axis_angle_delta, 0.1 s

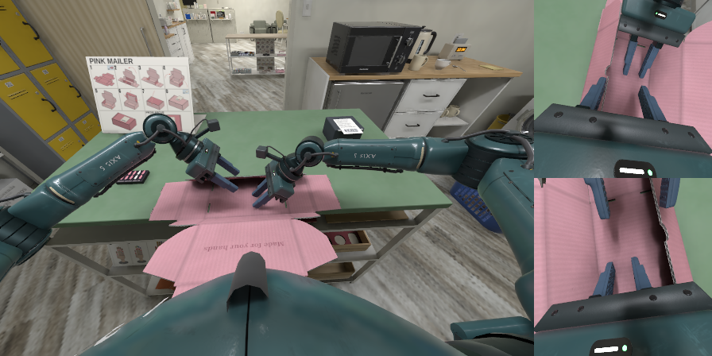R 430 0 878, -1 62 -78, 100 3 1, 30. L 460 62 934, -5 -67 -74, -100 2 5, 58. Base. Head -4 45. Camera 105 -5 1289, 70 -5 -71, -7 -100 0

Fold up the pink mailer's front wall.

right position: 0.1 0.0 -1.2; rotation: -0.82 0.50 -0.29 0.8
left position: 0.4 -0.3 -1.7; rotation: 0.07 1.00 0.06 2.3; gripper: 5.9
base: 0.0 0.0 -0.1
